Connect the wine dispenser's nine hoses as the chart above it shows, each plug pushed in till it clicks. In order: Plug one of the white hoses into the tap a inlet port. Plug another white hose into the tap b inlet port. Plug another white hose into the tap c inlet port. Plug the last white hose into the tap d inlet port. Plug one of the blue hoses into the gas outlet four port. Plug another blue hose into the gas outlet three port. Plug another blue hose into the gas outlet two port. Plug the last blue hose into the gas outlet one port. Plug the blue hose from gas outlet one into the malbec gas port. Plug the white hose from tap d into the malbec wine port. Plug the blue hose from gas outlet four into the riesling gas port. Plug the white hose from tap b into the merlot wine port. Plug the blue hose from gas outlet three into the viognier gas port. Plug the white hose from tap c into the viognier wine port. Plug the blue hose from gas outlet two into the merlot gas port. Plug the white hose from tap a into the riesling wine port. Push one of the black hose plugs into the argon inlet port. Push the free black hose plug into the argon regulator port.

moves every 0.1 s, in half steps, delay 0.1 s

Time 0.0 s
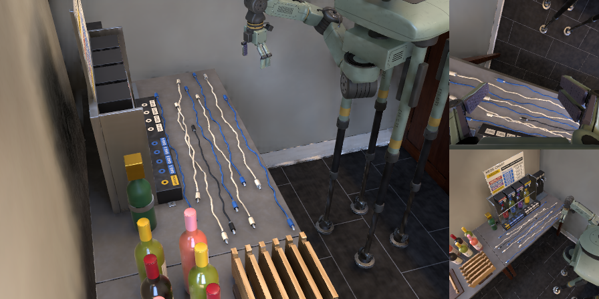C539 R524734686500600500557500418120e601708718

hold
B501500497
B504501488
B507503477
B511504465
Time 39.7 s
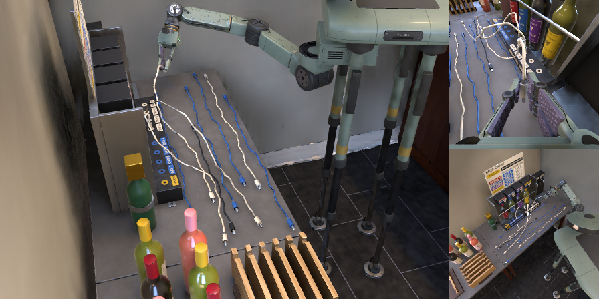C539 R430741690478557421403498525013e533725729

R506508430466518513500
R508512433466518513500
R510514432466518513500
R511514434468518516500
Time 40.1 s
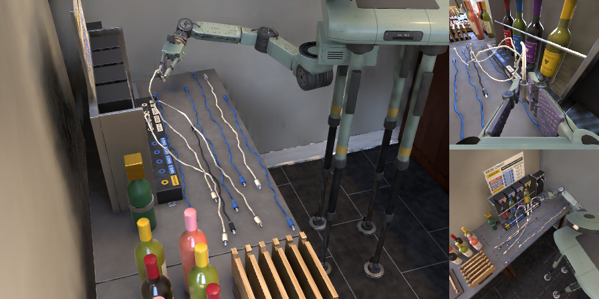C539 R431742677466537414407498536013e541736734

R511516434469518518500
R512518431470520517500
R508520429474520515500
R493530426484524509500
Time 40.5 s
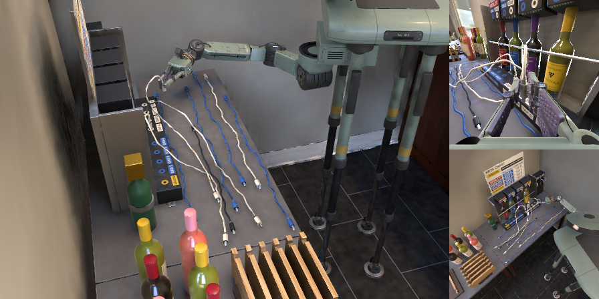C539 R433745663451512414413498549013e550756734

R468544431495528503500e493506495
R438546468500530500500
R418540510500528500500
R424530527
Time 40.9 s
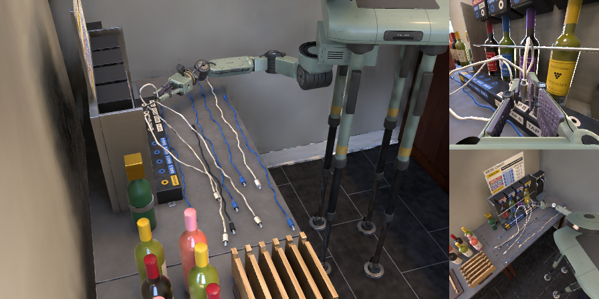C539 R425754651433504426426498567013e547762731

R443520521502506499500
R469508511
hold
hold
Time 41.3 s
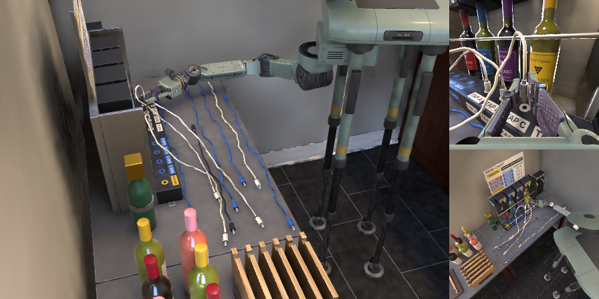C539 R414757655429504429429498571013e543763729

hold
hold
hold
hold
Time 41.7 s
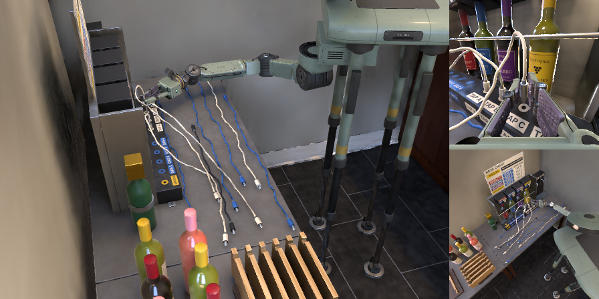C539 R414757655429504429429498571013e543763729

hold
R498510501
R498520501
R499524498
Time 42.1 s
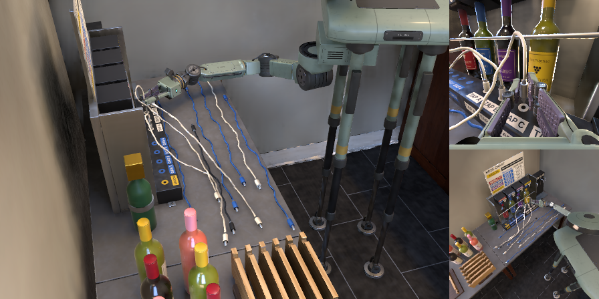C539 R414758655429504429429498571013e543764728

R500524500
R500526500
R500530500
R499532498503500498500
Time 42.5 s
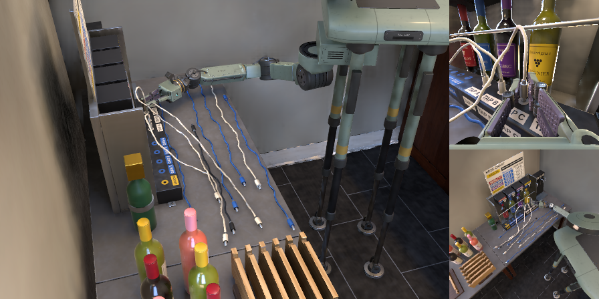C539 R414762655429504429429498571013e543768727

R497532499507500496500
R497538499508500493500
R497540499507500492500
R497540499
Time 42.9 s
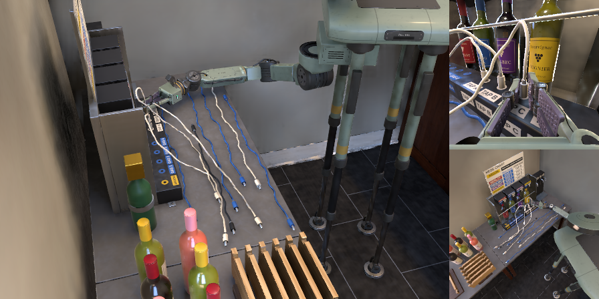C539 R415765655429504429429497571013e543769726

R497536499
R497516499504500495500
R497498499501500497500
R497494499499500498500
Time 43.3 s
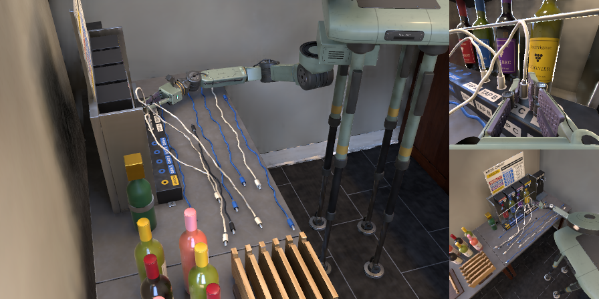C539 R415765655429504430430497571013e544769726

R498492501500500500500
hold
hold
R500500500500500500500
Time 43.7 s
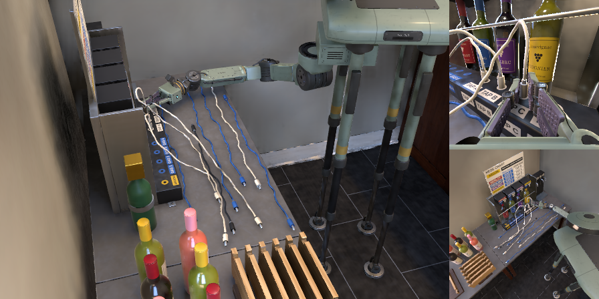C539 R414765655429505429429498571013e543768727

hold
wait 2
R500500500500500500513
hold
hold
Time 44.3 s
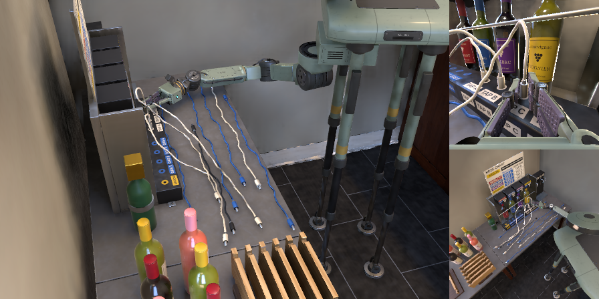C539 R414765655429505429429498571016e543768727

hold
hold
hold
R506498506
R521492520499500503500
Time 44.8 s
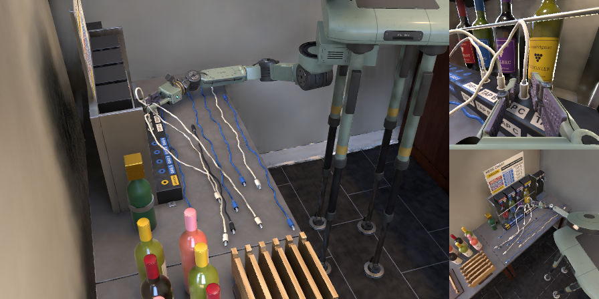C539 R414765655429505429429498571027e543768727

R537482537502498499500
R548464549508494493500
R556454558517486486505
R556454567528474477500
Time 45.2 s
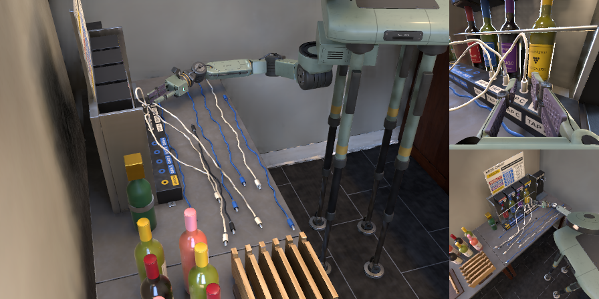C539 R424758665433512427426497567027e552760734

R555462577538468469515
R556480586542466469500
R558494594546466472514
R556504595545464474500
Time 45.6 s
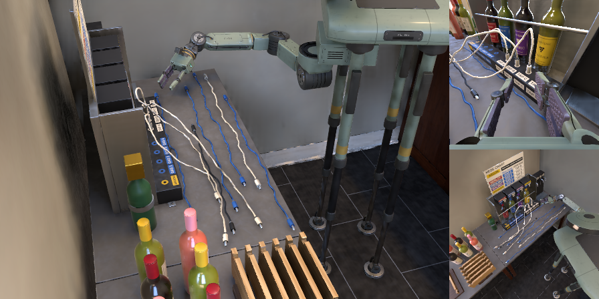C539 R437753683457546423412497548045e553736738

R556506595549464477500
R556508595549466481500e479414487
R558506598553466484500e482418485
R557504596552466486500e487432485
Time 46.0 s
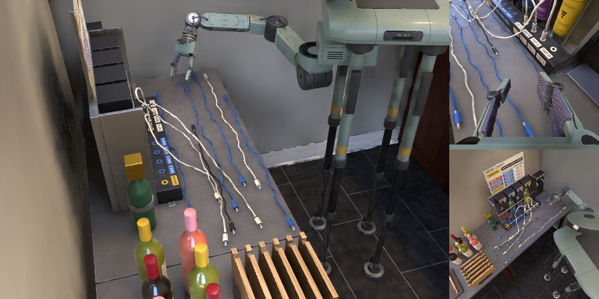C539 R449755703482576437403497524052e549719736

R556506599553464488500e491438484
R556506599553464493500
R555508600555466496500
R554512598555466499500
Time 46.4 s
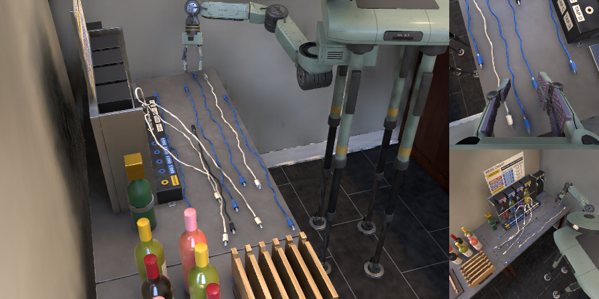C539 R459755721498593463400498501051e549710735

R551524593552466503500
R543546579547468506500
R531562558538476506500
R514558529520488503500
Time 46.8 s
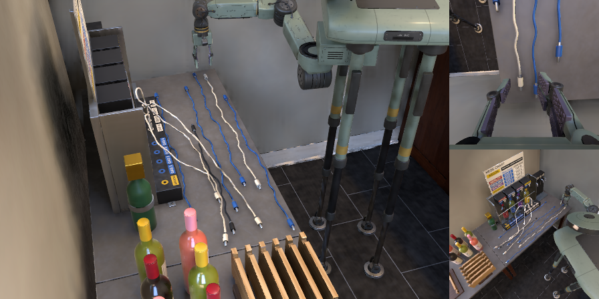C539 R469763740499600498402499478051e559704735

R506544510507496501500
R500522500
R500506500
hold
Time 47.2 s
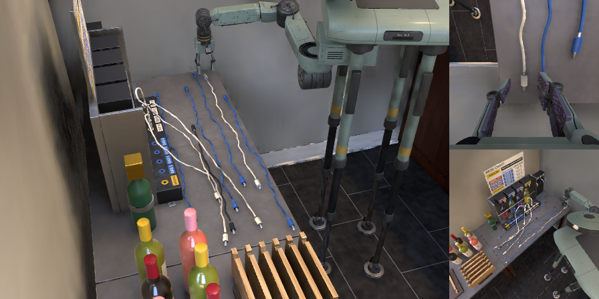C539 R470770742499600504403500475052e562706737

hold
R500510500500500500469
R500520500
R500528500
R499528498
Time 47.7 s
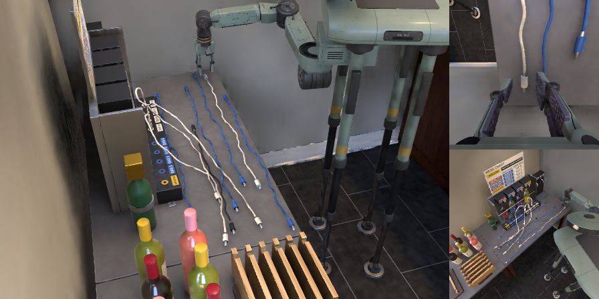C539 R470774742499600504403500475036e561708737

R500530500
R500530500
R500526500
R500518500
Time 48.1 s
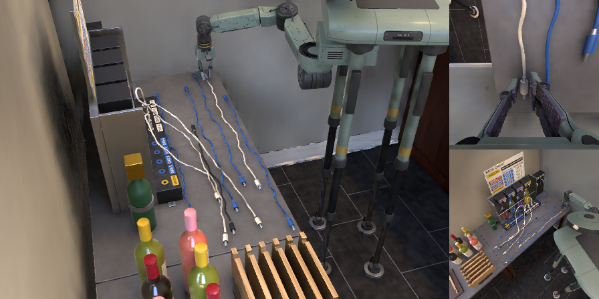C539 R470779742499600504403500475021e561710738

R500512500
hold
R500500500
R500498500500498500479
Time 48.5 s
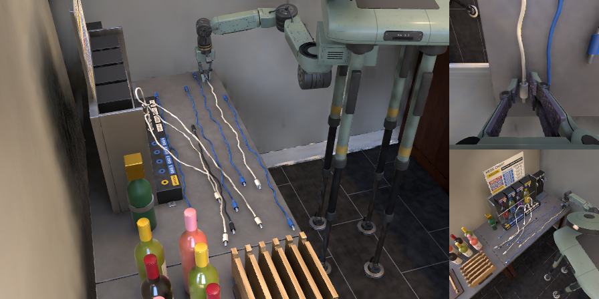C539 R470781742499600504403500475020e561711738

hold
R500500500500500500500
hold
hold
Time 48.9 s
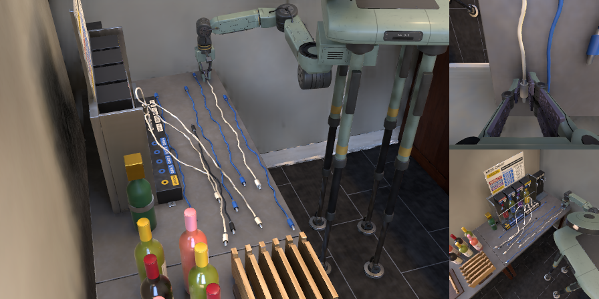C539 R470781742499600504403500474014e561711738

hold
hold
hold
hold
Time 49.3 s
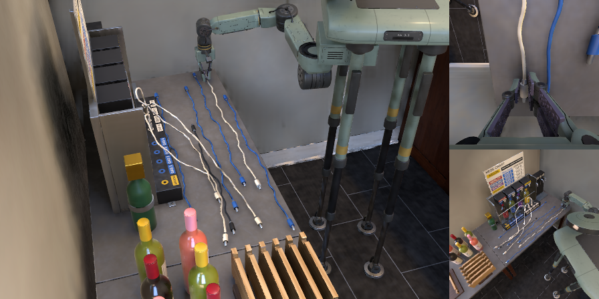C539 R470781742499600504403500474014e561711738

hold
R501478497
R501452493497500499500
R499434487486500496500
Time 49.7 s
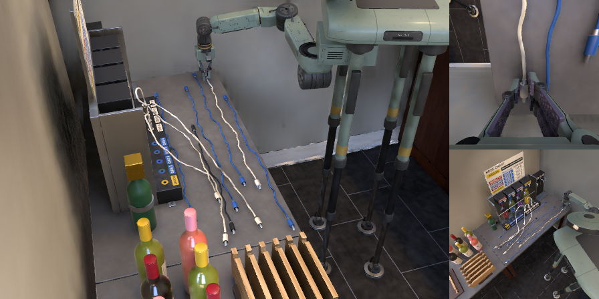C539 R470778742499600504403500474014e561710738

R494432481473500492500
R484432477465500490500
R479434471462500489500
R472442467465504490500
